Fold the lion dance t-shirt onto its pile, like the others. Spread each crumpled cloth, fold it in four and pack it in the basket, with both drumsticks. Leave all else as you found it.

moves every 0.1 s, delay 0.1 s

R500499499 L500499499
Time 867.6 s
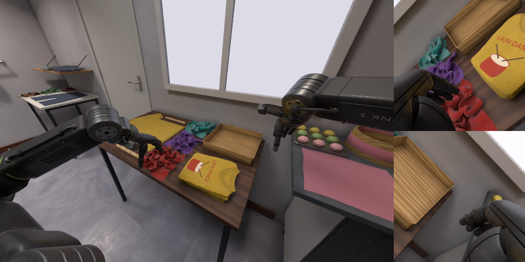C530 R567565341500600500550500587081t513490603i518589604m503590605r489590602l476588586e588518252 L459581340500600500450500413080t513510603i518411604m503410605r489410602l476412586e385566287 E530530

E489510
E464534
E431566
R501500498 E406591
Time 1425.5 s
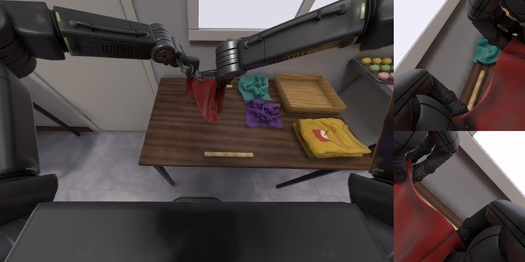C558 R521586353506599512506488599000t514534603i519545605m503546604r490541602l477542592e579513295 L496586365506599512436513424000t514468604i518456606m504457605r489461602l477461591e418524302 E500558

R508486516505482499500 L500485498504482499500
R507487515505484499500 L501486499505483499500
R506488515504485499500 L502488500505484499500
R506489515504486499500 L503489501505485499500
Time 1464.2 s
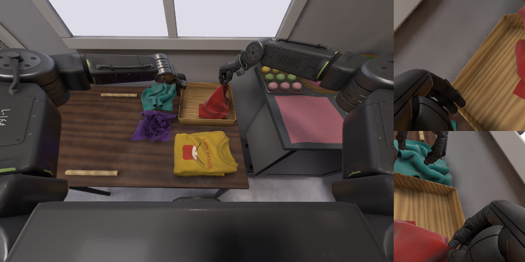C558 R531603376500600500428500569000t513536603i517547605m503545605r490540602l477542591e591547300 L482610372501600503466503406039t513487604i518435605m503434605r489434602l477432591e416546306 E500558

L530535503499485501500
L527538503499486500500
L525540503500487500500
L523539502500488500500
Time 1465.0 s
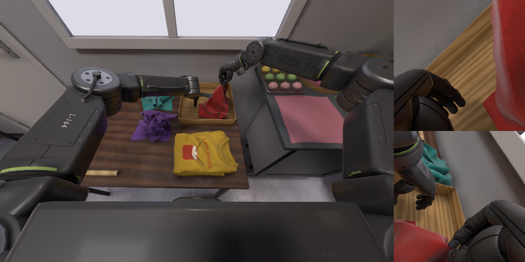C558 R531602376500600500428500569000t513536603i517547605m503545605r490540602l477542591e591547300 L499633375500600500495500400040t513487604i518435605m503434605r489434602l477432591e439560311 E500558

L511515499
L506508499500499500500
hold
hold
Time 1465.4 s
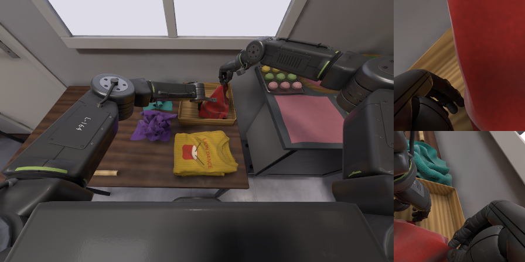C558 R531602376500600500428500569000t513536603i517547605m503545605r490540602l477542591e591547300 L503638375500600500497500400040t513487604i518434605m503434605r489434602l477432591e445563311 E500558

hold
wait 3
L498499499
hold
hold
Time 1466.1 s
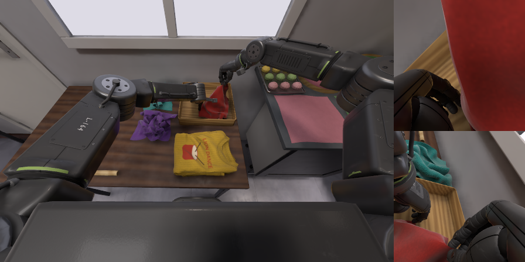C558 R531602376500600500428500569000t513536603i517547605m503545605r490540602l477542591e591547300 L504639375500600500498500400040t513487604i518434605m503434605r489434602l477432591e446564311 E500558

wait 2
L500501499501500500500
L502503499
L503505499
L503506499
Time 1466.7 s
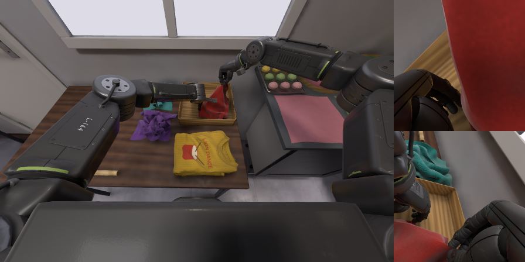C558 R531602376500600500428500569000t513536603i517547605m503545605r490540602l477542591e591547300 L504639375500600501498501400040t513487604i518434605m503434605r489434602l477432591e446564311 E500558

hold
hold
hold
hold
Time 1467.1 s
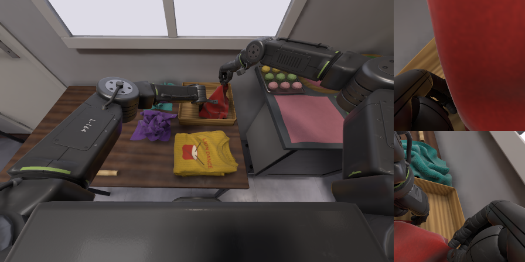C558 R531602376500600500428500569000t513536603i517547605m503545605r490540602l477542591e591547300 L505641375500600501498501400040t513487604i518434605m503434605r489434602l477432591e447565311 E500558

hold
L500500499
L500502499
L499503499
L499503499
L499503499
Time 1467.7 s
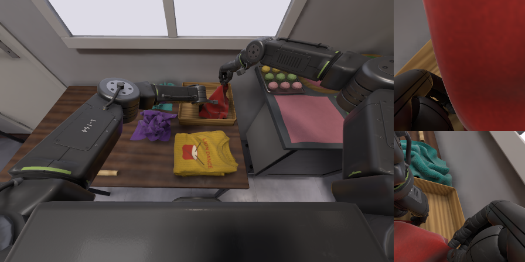C558 R531602376500600500428500569000t513536603i517547605m503545605r490540602l477542591e591547300 L505642375500600501498501400040t513487604i518434605m503434605r489434602l477432591e448566310 E500558

L499504499
hold
L499503499
hold
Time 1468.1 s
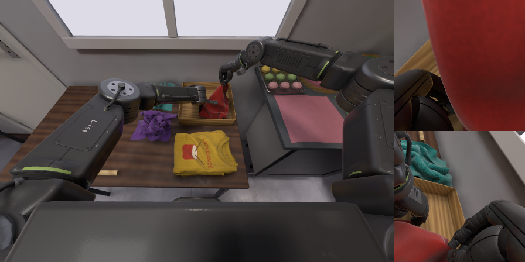C558 R531602376500600500428500569000t513536603i517547605m503545605r490540602l477542591e591547301 L505642375500600501498501400040t513487604i518435605m503434605r489434602l477432591e448566311 E500558

L499502499
Lt500499501
L499502499501500500500
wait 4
L499503499500500500500
hold
L499502499t499499500
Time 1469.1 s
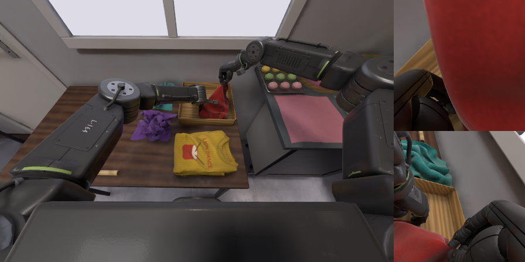C558 R531602376500600500428500569000t513536603i517547605m503545605r490540602l477542591e591547301 L505642375500600500498500400040t513487605i518435605m503434605r489434602l477432591e448566311 E500558

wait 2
Lt500495500i500504500m500504500r500504500l500505500
Lt500490500i500509500m500510500r500509500l500511500
L499502499500500500500t500487500i500511500m500512500r500512500l500513500
Lm500508500r500508500l500505500
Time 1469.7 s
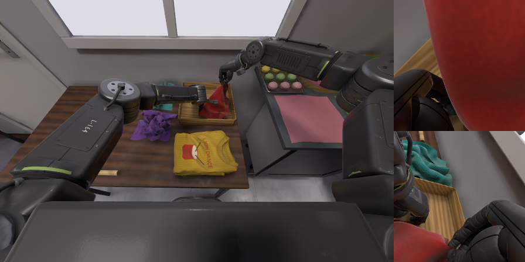C558 R531602376500600500428500569000t513536603i517547605m503545605r490540602l477542591e591547301 L505642375500600500498500400034t512485605i518438605m503438605r489438602l477437592e448566311 E500558

Lt502485497i500506499m500503499r500506500l500504500
Lt503475491i499512497m500506498r500506500l500505500
Lt504473488i499514495m500508497r500506500l500506500
Lt502483492i499511496
